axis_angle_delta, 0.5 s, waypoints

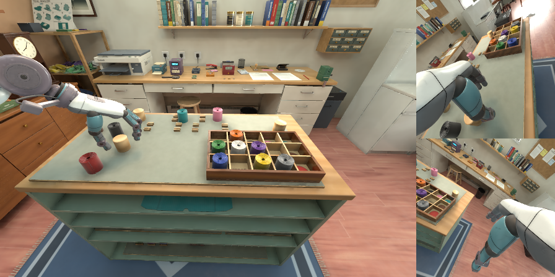R 511 -557 336, 0 0 -100, 100 0 0, 119, tips 21 -14 152, 30 130 154, 6 130 155. L 642 319 120, 2 -2 -100, -64 77 -3, 69, tips 21 -13 153, 30 -102 155, 6 -103 154. Base. Head 4 38. Camera 261 6 434, 79 6 -61, 7 -100 0

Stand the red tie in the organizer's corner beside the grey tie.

right position: 0.0 0.0 0.0; rotation: -0.91 0.40 -0.07 0.1; thumb: 0.0 0.0 0.0; index: 0.0 0.0 0.0
left position: -3.5 10.9 -1.7; rotation: 0.00 0.01 1.00 4.8; gripper: 6.9; thumb: 0.0 0.0 0.0; index: 0.0 0.0 0.0; middle: 0.0 0.0 0.0
base: 0.0 0.0 0.0
head: -0.2 0.0
